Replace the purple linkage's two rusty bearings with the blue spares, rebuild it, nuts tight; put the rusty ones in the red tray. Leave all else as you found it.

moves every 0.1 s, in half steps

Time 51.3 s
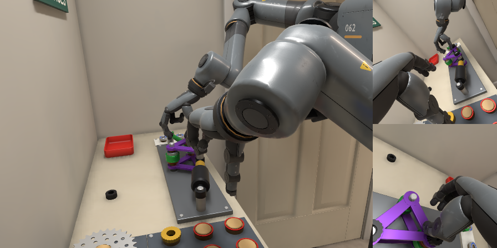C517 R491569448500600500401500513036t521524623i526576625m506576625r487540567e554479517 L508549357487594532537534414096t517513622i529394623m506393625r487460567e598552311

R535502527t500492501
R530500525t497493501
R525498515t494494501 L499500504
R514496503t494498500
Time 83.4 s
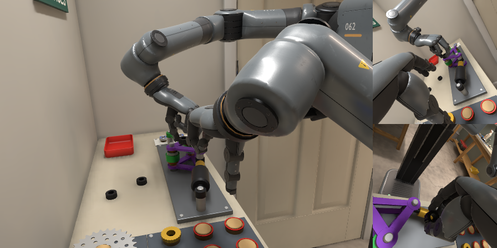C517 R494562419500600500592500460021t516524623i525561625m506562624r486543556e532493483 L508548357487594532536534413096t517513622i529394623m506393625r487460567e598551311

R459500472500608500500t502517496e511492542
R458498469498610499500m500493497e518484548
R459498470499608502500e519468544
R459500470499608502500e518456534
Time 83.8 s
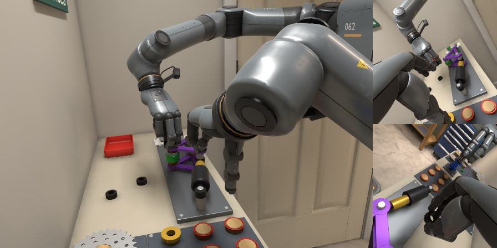C517 R484562413501600501533501405021t517524623i525561625m506561624r486543556e535489492 L508548358487594532536534413096t517513622i529394623m506393625r487460567e598552311

R463500471497602501500e514446515
R470500475499586502500
R475500479499570502500
R477502480499562502500
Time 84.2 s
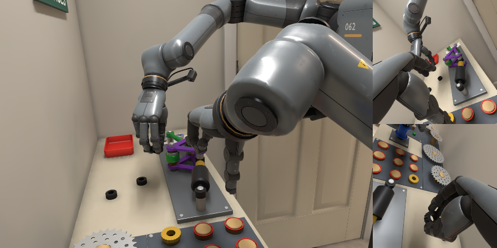C517 R477562407501600501467501406021t517524623i525561625m506561624r486543556e537476491 L508549358487594532536534413096t517513622i529394623m506393625r487460567e598552311

R482502484499550502500e504422436
R489500490499536502500e508428433
R489500494501530503500e509440434
R489500496501528503500t501512497i500493498m500496498e509456442
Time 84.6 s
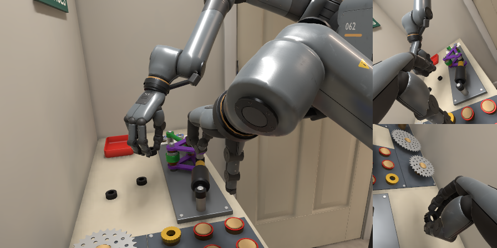C517 R473562404500600500439500421021t517524623i525561625m506561624r486543556e538462477 L508548357487594532536534413096t517513622i529394623m506393625r487460567e598551311

R491500495500526500500e502486475
R492500493500526500500e494520517
R489500494500526500500m500495498e489536532
R487498494498526499500t502514497i499492497m500494498
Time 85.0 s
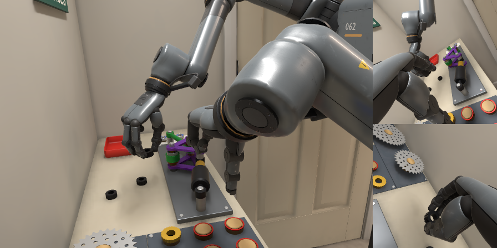C517 R471562403500600501425501434021t516524623i525561625m506562624r486543556e537463477 L508549358487594532536534413096t517513622i529394623m506393625r487460567e598552311

R481502487498546499500t502513498
R470512477500578500500t501512498i500493498m500495498e480536466
R472544476501574503500t502513497
R484588484501540503500t502515497i499492498m500494498
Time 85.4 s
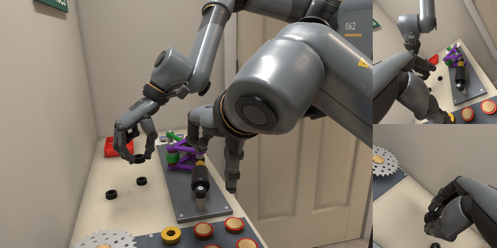C517 R466566399500600500403500474021t516524623i525561625m506562624r486543556e534472471 L508548358487594532536534413096t517513622i529394623m506393625r487460567e598551311

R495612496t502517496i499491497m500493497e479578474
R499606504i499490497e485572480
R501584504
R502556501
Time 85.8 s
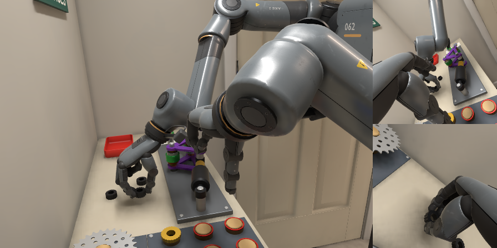C517 R465588398500600500402500479021t517524623i525561625m506562624r486543556e530487467 L508549358487594532536534413096t517513622i529394623m506393625r487460567e598552311

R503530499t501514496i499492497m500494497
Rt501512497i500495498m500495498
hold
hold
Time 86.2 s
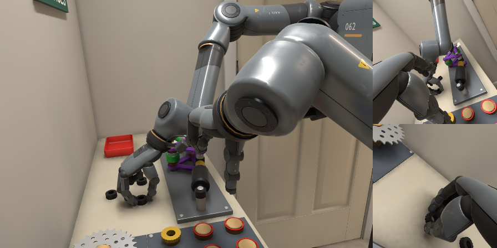C517 R466592398500600500402500479021t517524623i525560624m506563624r486543556e530491466 L508548358487594532536534413096t517513622i529394623m506393625r487460567e598552311

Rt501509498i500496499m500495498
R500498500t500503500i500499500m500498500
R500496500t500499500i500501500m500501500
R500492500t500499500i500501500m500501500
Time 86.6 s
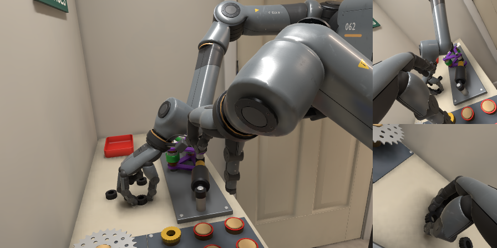C517 R466592398500600500402500479023t516523624i525561624m506563625r486543556e530490466 L508549357487594532536534413096t517513622i529394623m506393625r487460567e598552311

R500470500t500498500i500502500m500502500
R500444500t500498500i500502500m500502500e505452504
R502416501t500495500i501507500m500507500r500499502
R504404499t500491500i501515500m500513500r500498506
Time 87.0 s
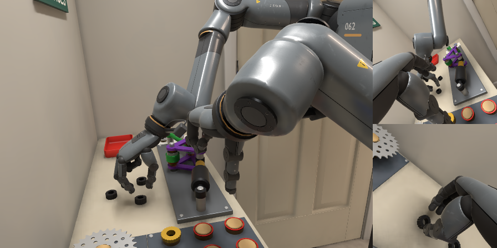C517 R465580398500600500402500479029t516520623i525564624m506567625r486543556e531481468 L508549358487594532536534413096t517513622i529394623m506393625r487460567e598552311

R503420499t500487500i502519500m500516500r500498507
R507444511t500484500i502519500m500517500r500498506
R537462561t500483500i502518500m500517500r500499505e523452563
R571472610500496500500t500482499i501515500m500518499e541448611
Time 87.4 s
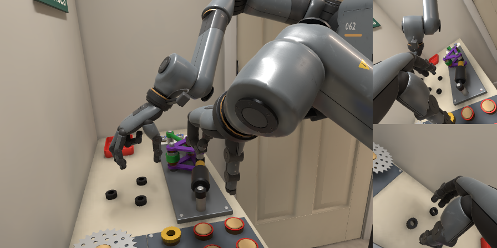C517 R469566403500600501402500479069t516502624i527588625m506588625r487540564e534470476 L507549357487594532537535414096t517513622i529394623m506393625r487460567e598552311

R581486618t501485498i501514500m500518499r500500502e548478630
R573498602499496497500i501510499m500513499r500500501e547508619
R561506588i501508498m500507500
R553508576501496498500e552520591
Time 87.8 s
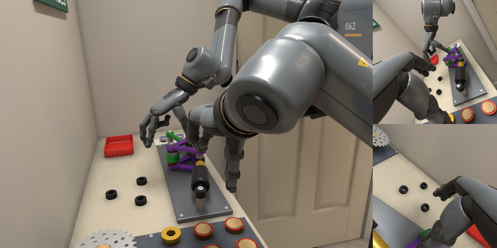C517 R484564427499600500403499476096t517488622i529602625m506606624r487540566e545469502 L508548358487594532536534413096t517513622i529394623m506393625r487460567e598552311

R543508561t500499500
R531504546
R517504525
R506502508
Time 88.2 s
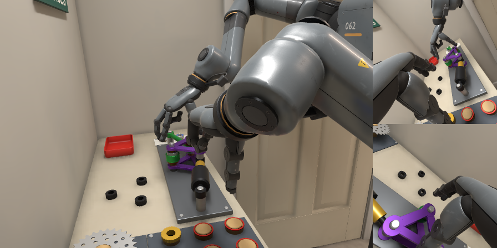C517 R491565437500600500403500475096t517487622i529603625m506607625r487540566e553471513 L508548358487594532536534413096t517513622i529394623m506393625r487460567e598551311

hold
R499500497
R500504500
R499518502
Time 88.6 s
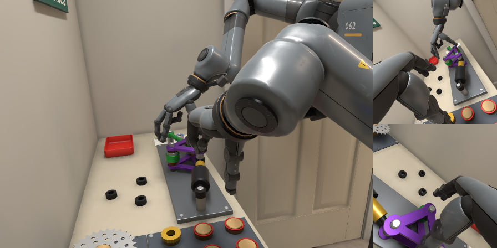C517 R491566437500600500403500475096t517487622i529603625m506607625r487540566e553471513 L508549357487594532536534413096t517513622i529394623m506393625r487460567e598551311

R500536500
R500538500
R500532500
R500518500
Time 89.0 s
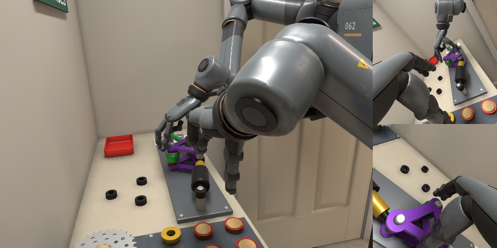C517 R491573437500600500403500475096t517487622i529603625m506607625r487540566e550476512 L508549358487594532536534413096t517513622i529394623m506393625r487460567e598551311

hold
hold
hold
Rt500502501i500499500m500497500
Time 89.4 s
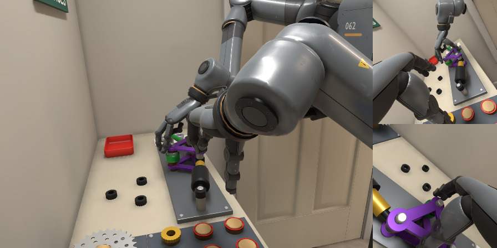C517 R491574437500600500403500475096t517487622i529603625m506607625r487540566e550476512 L508548358487594532536534413096t517513622i529394623m506393625r487460567e598551311

Rt500504501i500497500m500495500
Rt500504501i500497500m500495500
Rt500504501i500503499m500495500
Rt500508501m500495500
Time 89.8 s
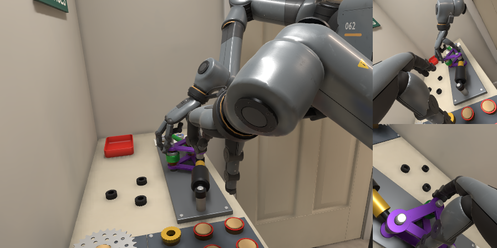C517 R491574437500600500403500475091t517492623i528599626m506600624r487540566e550476512 L508549357487594532536534413096t517513622i529394623m506393625r487460567e598551311

Rt500503501m500495500
Rm500495500
Rm500499500
Rt500509501i500499500m500497500
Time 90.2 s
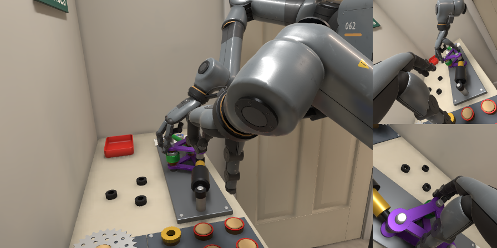C517 R491574437500600500403500475089t517493624i528599626m506597624r487540566e550476512 L508549358487594532536534413096t517513622i529394623m506393625r487460567e598551311

Rt500518502i500496501m500494500r500500497
Rt500524502i500493501m500490500
Rr500500497
Ri500493501m500490500r500500497
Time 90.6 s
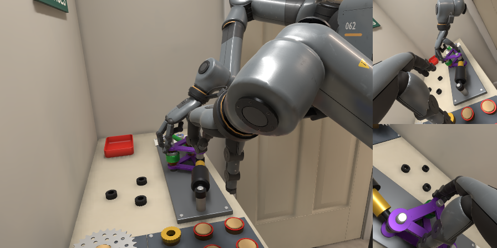C517 R491574437500600500403500475085t516496624i528598626m506596624r487540563e550476512 L508548358487594532536534413096t517513622i529394623m506393625r487460567e598551311

Rt501521502r500500497
Rr500500497
R499498502
R499488502t502522502r500501497
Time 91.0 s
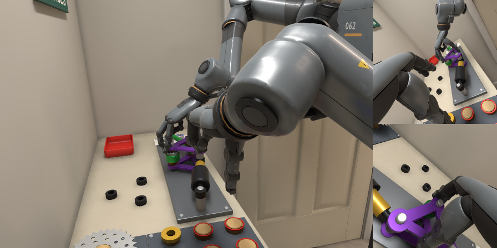C517 R491573437500600500403500475085t516496624i528598626m506596625r487540560e550476512 L508549357487594532536534413096t517513622i529394623m506393625r487460567e598551311

R500476500
R500464500
R496460499r500501499e511472499
R476464484
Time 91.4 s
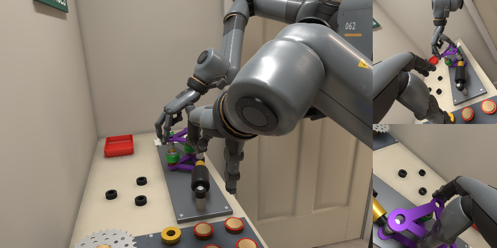C517 R490566437500600500403500475085t517496624i528597626m506596625r487542557e552472513 L508548358487594532536534413096t517513622i529394623m506393625r487460567e598551311

R453474463
R433484448
R423492441e452494429
R419496439e452498421
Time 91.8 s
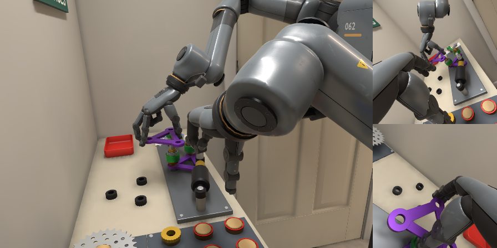C517 R475563425501600500403501475085t517496624i528597626m506596625r487542557e544470501 L507549358487594532536534413096t517513622i529394623m506393625r487460567e598552311

R421498440
R421500440
R422506443
R434526453
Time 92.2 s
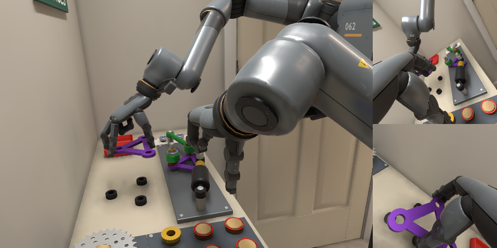C517 R458564412501600500403501474085t517496624i528598626m506596625r487542557e535474483 L508548358487594532536534413096t517513622i529394623m506393625r487460567e598552311

R451552465e475548441
R474576483e482552458
R492588497
R501582504
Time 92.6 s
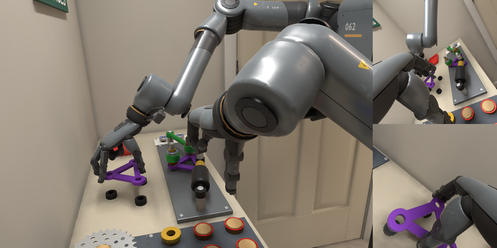C517 R453581408501600500403501475085t517496624i528597626m506596625r487542557e531485473 L508549357487594532536534413096t517513622i529394623m506393625r487460567e598552311

R501568503
R500548500
R500532500
R502514501
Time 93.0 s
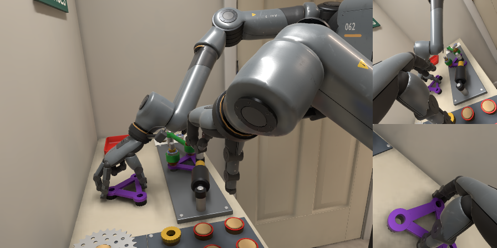C517 R453591409500600500403500475085t517496624i528598626m506596625r487542557e530494472 L508549357487594532536534413096t517513622i529394623m506393625r487460567e598552311

R502504501
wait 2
Rt501516502i500496501m500493500r500501499
R502500501t500505501i500499500m500498500r500501500
R502498501t500499500i500501500m500501500r500499500
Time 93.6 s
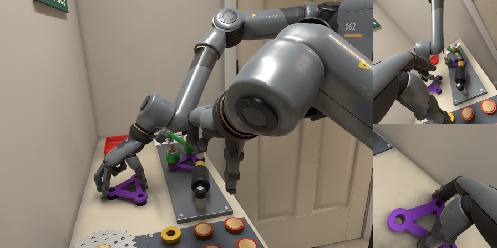C517 R454591409500600500403500475086t517495624i528598626m506597624r486543557e530495472 L508549358487594532536534413096t517513622i529394623m506393625r487460567e598552311

R500492500t500499500i500502499m500501500r500499501
R500472500t500499500i500503499m500502500
R500446500t500499500i500503499m500503500e503456505
R502422501t500495499i501505499m500507500r500500501e507438511
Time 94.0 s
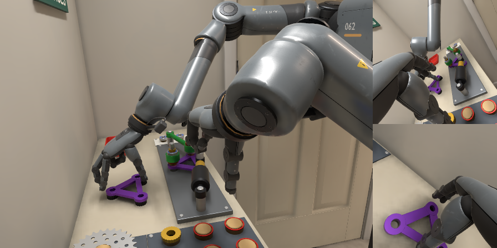C517 R453582409500600500403500475090t517492623i528597626m506600625r487542558e530490473 L508548358487594532536534413096t517513622i529394623m506393625r487460567e598552311

R502410501t500495499i501507498m500508500r500499505e509436511
R502428501i501507498m500506500r500498506e508450507
R505452504r500499506
R529462527496500499500t500499500i500502499r500500504
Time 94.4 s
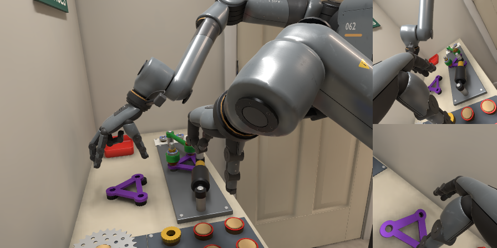C517 R455568409500600499403500474096t517488622i529605624m506607625r487540564e532479476 L508549357487594532536534413096t517513622i529394623m506393625r487460567e598552311

R550460546494502498500r500500503
R541474537
Ri500503499
R502502501
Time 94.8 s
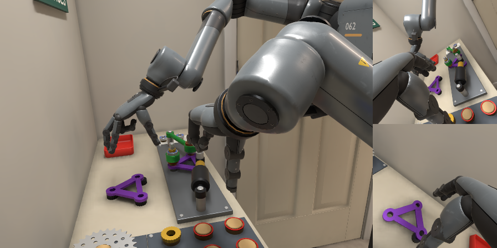C517 R461563416500600497403500476096t516487622i529603625m506607625r487540566e536474486 L508548358487594532536534413096t517513622i529394623m506393625r487460567e598552311

hold
hold
Rm500494500
Rm500467495
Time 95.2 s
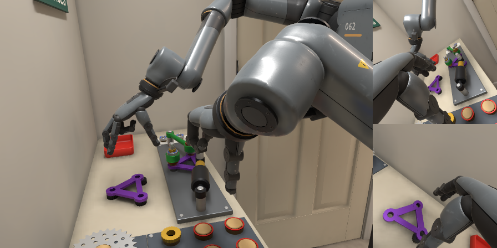C517 R461564416501600497403500475096t517488622i529605624m506602625r487540566e536474486 L508548358487594532536534413096t517513622i529394623m506393625r487460567e598552311

Rm500445474
Rm500449458
Rm500473462
Rm500492479
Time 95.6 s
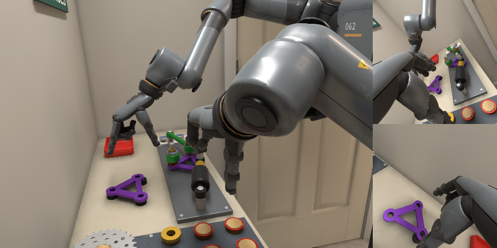C517 R461564415501600497403500475071t517488622i529605624m506545582r487540566e536474486 L508549357487594532536534413096t517513622i529394623m506393625r487460567e598552311

Rm500497492
Rm500499494
R503500503t501502501i500497501m500500496
R520500517496500499500t500508502i499491501
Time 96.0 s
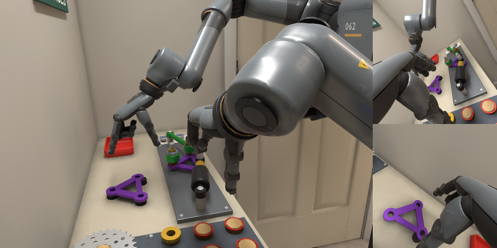C517 R462564416501600497403500475068t517489622i529603625m506544575r487540566e536474487 L508549357487594532536534413096t517513622i529394623m506393625r487460567e598552311

R539498536494502498500t500511502i499488501
R560498556494504500500t500511501i499489499e536488569
R571498566492504499500t500510497i499490493
R573504566491502497500t500509493i499489487
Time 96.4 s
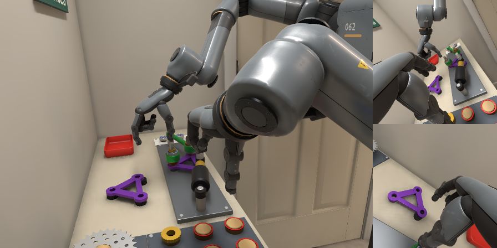C517 R475563428501600491402499478044t517504623i527585621m506544575r487540566e543472501 L508548358487594532536534413096t517513622i529394623m506393625r487460567e598552311

R566516560493502496500t500511487i499489486
R546526540494502498500t500511486i499490490
R523532520t500510490i499490496
R508522507t500510496i499490499
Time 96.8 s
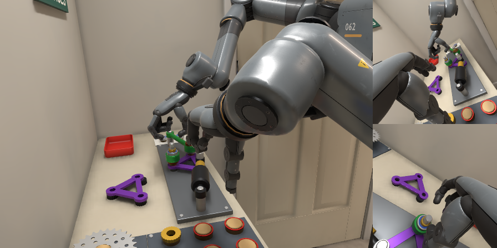C517 R484569436502599488402500479024t517517608i526571609m506544575r487540566e551476513 L508548358487594532536534413096t517513622i529394623m506393625r487460567e598552311

R502508501501500498500t500510499i499495500
Rt500509500i499495500
R500500500t500499499i500498499
Rt500496500i500498500
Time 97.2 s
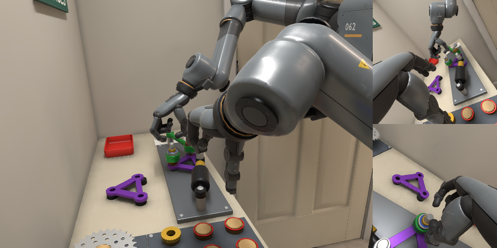C517 R484569436503599488402500479014t517524607i526566608m506544575r487540566e551476513 L508548358487594532536534413096t517513622i529394623m506393625r487460567e598552311

Rt501500500
Rt500503500
Rt500504500
R500504500t500502499i500497499
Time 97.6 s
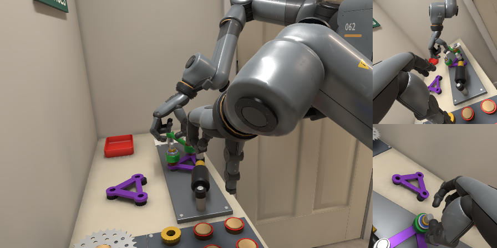C517 R484570436503599488402500479012t517526608i526565609m506544575r487540566e551476513 L508549358487594532536534413096t517513622i529394623m506393625r487460567e598552311

R502526501t500502500i500499500
R501546503t500503499i500497499m500500499e487526496
R499544502t500501500i500501500m500501500e487522494
R500530500m500500501
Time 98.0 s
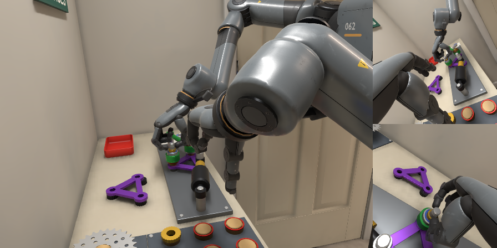C517 R484578436503599488402500479009t518528607i525564608m506544575r487540566e548480512 L508549358487594532536534413096t517513622i529394623m506393625r487460567e598552311

R502516501i500502501m500500501
hold
Rt500500501
hold
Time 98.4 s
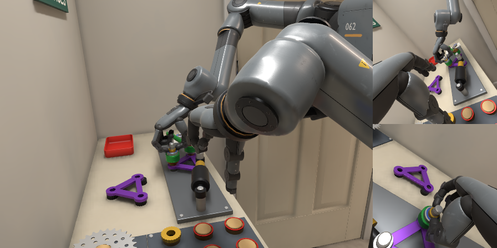C517 R484579436503599488402500479010t517528607i526565609m506544575r487540566e548482512 L508548358487594532536534413096t517513622i529394623m506393625r487460567e598552311

hold
Rt500503500i500497500
Rt500504500i500495500
hold
Rt500501500i500499500m500500499
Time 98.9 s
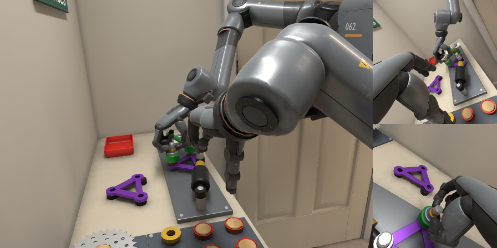C517 R484579436503599488402500479007t517529607i525562609m506544575r487540566e548482512 L508548358487594532536534413096t517513622i529394623m506393625r487460567e598552311

Rt501503499i500498498m500500497r500500498
Ri500497498r500500497
Rt501505499i500496498m500500497r500500497
Rm500500497r500500497
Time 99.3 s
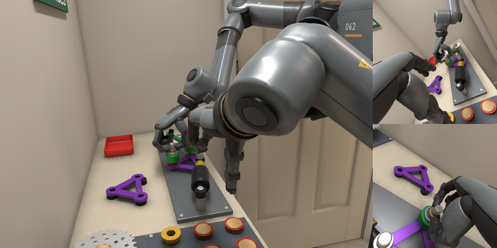C517 R484579436503599488402500479007t517529607i525562608m506544572r487540564e548482512 L508548358487594532536534413096t517513622i529394623m506393625r487460567e598552311

Rm500500497r500500497
Rm500500497r500500497
Rm500500497r500500497
R498498499
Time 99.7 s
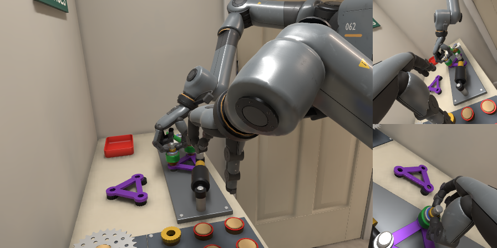C517 R484579436503599488402500479007t517530607i525562608m506544568r487540560e548482512 L508548358487594532536534413096t517513622i529394623m506393625r487460567e598552311

R498486499m500500497r500501498
R500472500
R500460500t501503499i500498499m500500497r500501499
R500458500i500497499m500500499r500501499
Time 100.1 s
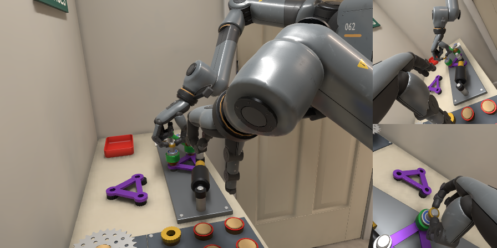C517 R484573436503599488402500479007t517530608i525562608m506544565r487541558e550479513 L508549358487594532536534413096t517513622i529394623m506393625r487460567e598552311

R500464500t501502499i500499500m500500501r500501501
R482474504m500500502r500500502
R415480520t500502499m500500503e479478468
R358488533i500498499r500500502e456480437
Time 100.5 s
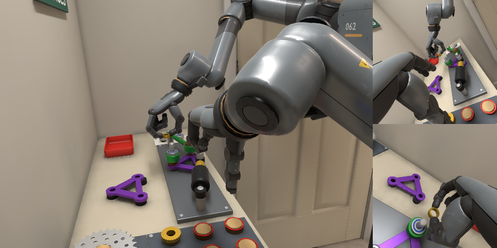C517 R476567439503599488402500479007t517530607i525563609m506544567r487542559e549474510 L508548358487594532536534413096t517513622i529394623m506393625r487460567e598552311

R371516527r500500501
R414552518
R461586510t501503499i500497499
R490602505m500500499r500500499
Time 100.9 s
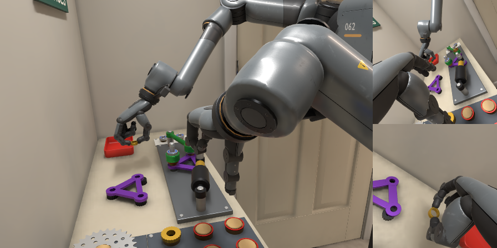C517 R456577442503599488402501479007t517530607i525562609m506544568r487542560e540480499 L507549357487594532537534413096t517513622i529394623m506393625r487460567e598552311

R501600503t501504499i500496499m500500498r500500498
R501584503i500496498m500500497
R502558501r500501498
R503534499m500501498
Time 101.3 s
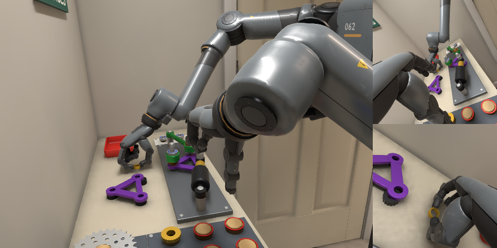C517 R456595443503599488402501479007t517530607i525562609m506544565r487542558e538496499 L507549358487594532536534413096t517513622i529394623m506393625r487460567e598552311

R501514498t501503499i500498499m500501500
R502506501t501502499m500500502r500499502
Rm500499503
R500502500i500497499r500499502
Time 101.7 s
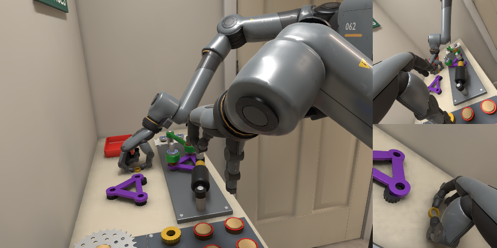C517 R456597443503599488402500479007t517530607i525562609m506544566r487542559e538498499 L508548358487594532536534413096t517513622i529394623m506393625r487460567e598552311

Rt500502500i500498500 Lt500497501i500503501m500503500
Rt500501500i500499500m500500499r500500499 Lt500492502i499508501m500509500
R500500500t500499500i500501500m500501499 Lt500488502i499511501m500512500
R500498500i500502500 Lt500490501i499512500m500512500
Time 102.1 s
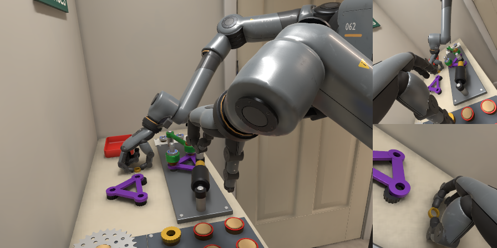C517 R456597443503599488402500479008t517529607i525563609m506544566r487541559e538498499 L508548358487594532536534413087t517505624i528403625m506401625r487460567e598552311

R500492500t500498500i500502500e501486498 L498502506498498499500t500489500i499511500m500512500
R500466500t500497500i500503500e500466500 L492508529496486499500t500491500i499511500m500512500e500498500
R500438500t500493501i501506500m500499501r500500502e504446506 L484512556495472496500t500490500i500505500m500505500e501512515
R502412501t500492501i501508500m500499505r500499504e509426505 L477518581491460495500t500497500i500504500m500505500e492520529
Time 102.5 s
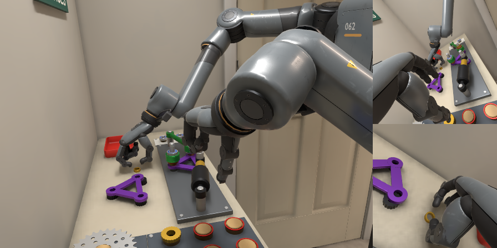C517 R456589442503599488402500479014t517525607i526567609m506545566r487541559e538491499 L505550364485595528546531417061t517493624i527416625m506415625r487460567e598553312

R504402501m500500506r500499505e514416503 L472522598489452494500t500498500i500503500e481522538
R502408501m500500506r500499505e516428503 L469522606490446492500t500498500e468522551
R504424514r500500504e522452516 L469522606490446492500i500501500e455522565
R517440564501506498500m500500502e544466551 L467522607490446492500t500501500e446518579
